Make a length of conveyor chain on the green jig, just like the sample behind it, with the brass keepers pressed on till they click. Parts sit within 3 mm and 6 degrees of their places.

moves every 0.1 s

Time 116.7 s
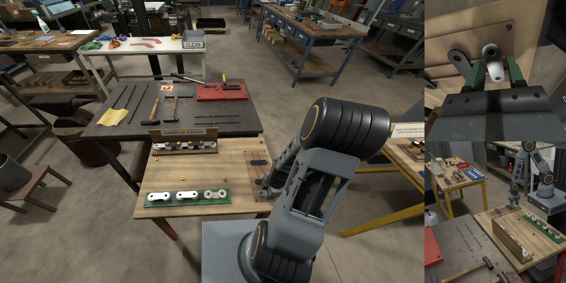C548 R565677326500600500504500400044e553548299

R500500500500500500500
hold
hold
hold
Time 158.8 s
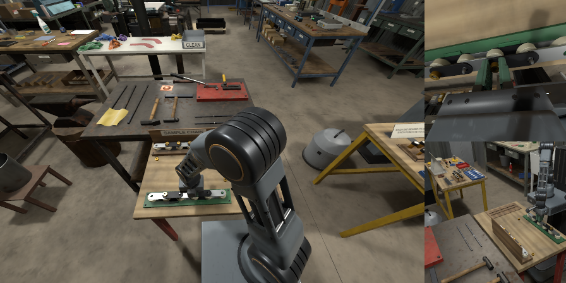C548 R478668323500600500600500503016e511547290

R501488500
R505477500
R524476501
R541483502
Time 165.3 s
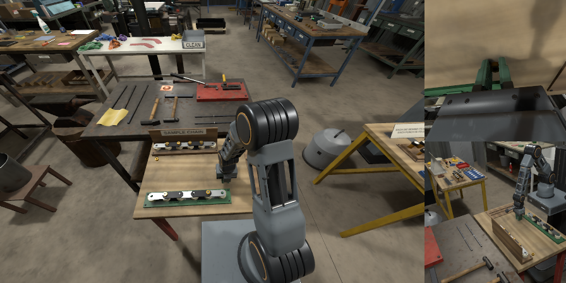C548 R515680345500600500600500504016e525554309

hold
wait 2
R500489500
R500475500
R499458500
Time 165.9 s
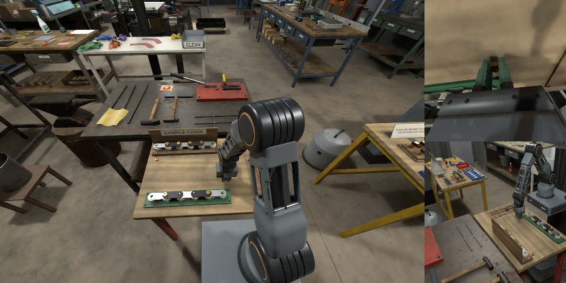C548 R515675345500600500600500504016e526551305

R494450498
R477460489
R458476481
R446490477
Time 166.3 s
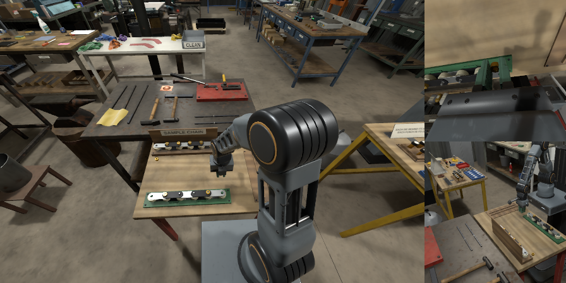C548 R506658341501600501600499504016e526543291

R442497475
R441500473
R442501474
R442501474
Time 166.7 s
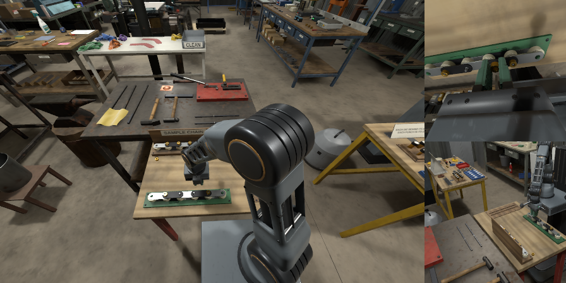C548 R481657330501600501600499504016e517544287

R444502475
R459508482
R477514490
R490511496
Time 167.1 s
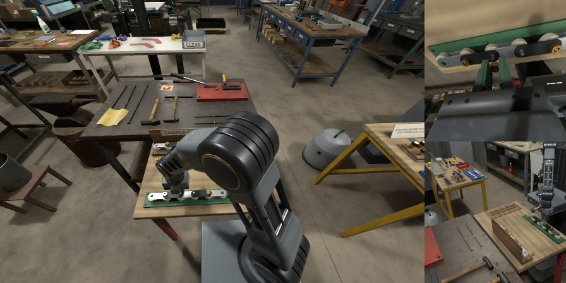C548 R463661323501600500600499504016e507548287

hold
hold
hold
hold
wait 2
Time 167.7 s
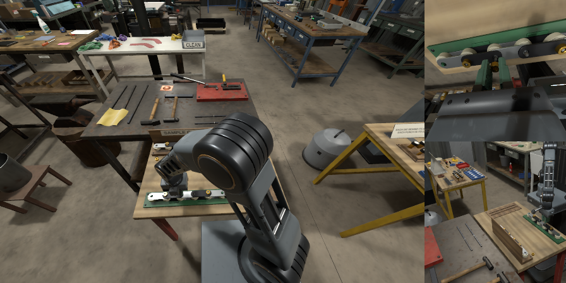C548 R462662322500600500600500504016e506548287

R500506500
R500512500
R500512500
R501509500
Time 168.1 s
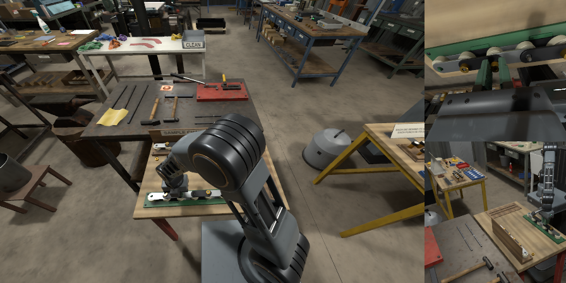C548 R462666322500600500600500504016e504550289

R501507500
R500506500
R500505500
R500505500
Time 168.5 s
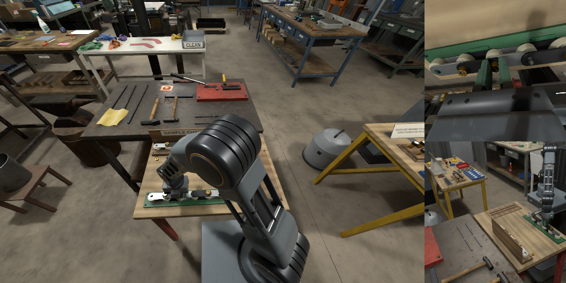C548 R462668322500600500600500504016e503551290

hold
hold
R500501500
R500498500
hold
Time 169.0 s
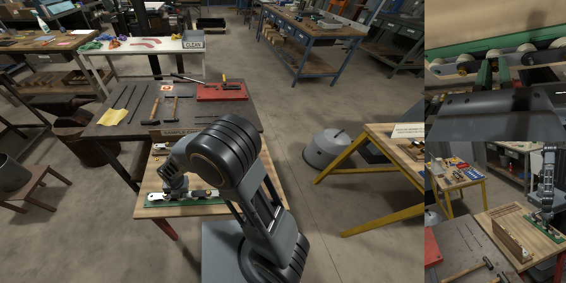C548 R462668322500600500600500504016e503551290

R500498500
hold
hold
R500499500
R500500500500500500515
R500500500500500500511
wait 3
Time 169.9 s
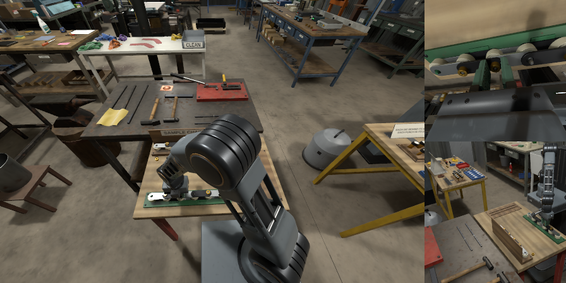C548 R462668322500600500600500504028e503551290

hold
R500499500
R500490501
R497480505500500500505
